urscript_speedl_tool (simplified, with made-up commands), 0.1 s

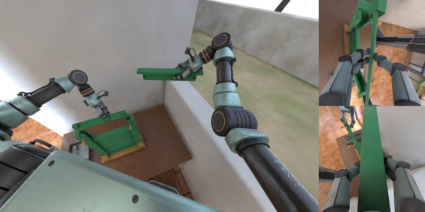R 84 331 487, -75 66 7, 8 -1 100, 14, tips 0 -15 145, 12 16 146, -12 16 146. L -299 502 339, 35 88 -32, 34 -43 -84, 2, tips 0 10 145, 12 -9 147, -12 -10 146. Base. Head 17 50. Camera 980, 0 77 64, 100 0 0

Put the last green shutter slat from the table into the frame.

right: speedl(in_tool([0.000, 0.000, 0.000, 0.00, 0.00, 0.00]), a=5)
right: rq_move(255)
right: set_thumb([0.000, 0.000, 0.000])
right: set_index([0.000, 0.000, 0.000])
right: set_middle([0.000, 0.000, 0.000])
left: speedl(in_tool([-0.001, -0.006, 0.016, 0.00, 0.00, 0.00]), a=5)
left: rq_move(255)
left: set_thumb([0.000, 0.000, 0.000])
left: set_index([0.000, 0.000, 0.000])
left: set_middle([0.000, 0.000, 0.000])
set_base([0.000, 0.000, 0.00])
set_head([0.00, 0.00])
